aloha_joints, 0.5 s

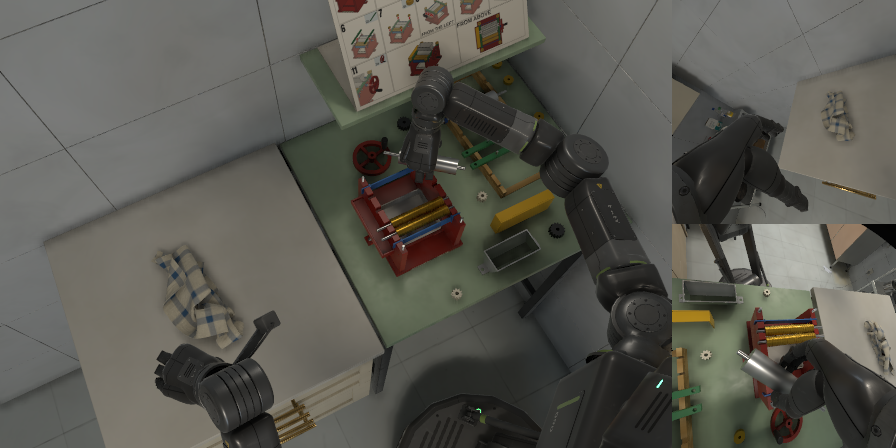R joints 73 58 -57 65 88 -106 -94, 470 -479 176, 5 -38 -92, -19 90 -38, 29, tips 15 26 124, 24 69 125, 7 69 126, -10 43 56, -22 41 51. L joints 89 22 -47 76 49 -103 36, 596 152 387, 0 0 -100, -100 0 0, 96, tips 15 12 123, 21 -106 124, 4 -106 125, -13 -107 122, -28 -104 102. Torso joints 380. Base. Camera 310 200 1329, 22 -36 -91, -89 -45 -3
[1.557, 0.380, -0.825, 1.323, 0.852, -1.790, 0.624, 1.00, 0.015, 0.012, 0.123, 0.021, -0.106, 0.124, 0.004, -0.106, 0.125, -0.013, -0.107, 0.122, -0.028, -0.104, 0.102, 1.274, 1.009, -0.992, 1.141, 1.540, -1.842, -1.646, 0.30, 0.015, 0.026, 0.124, 0.024, 0.069, 0.125, 0.007, 0.069, 0.126, -0.010, 0.043, 0.056, -0.022, 0.041, 0.051, 0.380, 0.000, 0.000, 0.000]

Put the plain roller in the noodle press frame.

[1.557, 0.380, -0.825, 1.325, 0.851, -1.791, 0.626, 1.00, 0.015, 0.012, 0.123, 0.021, -0.106, 0.124, 0.004, -0.106, 0.125, -0.013, -0.107, 0.122, -0.028, -0.104, 0.102, 1.291, 0.919, -1.037, 1.192, 1.456, -1.863, -2.000, 0.15, 0.017, 0.049, 0.117, 0.023, 0.059, 0.122, 0.006, 0.056, 0.121, -0.011, 0.042, 0.056, -0.021, 0.041, 0.052, 0.380, 0.000, 0.000, 0.000]
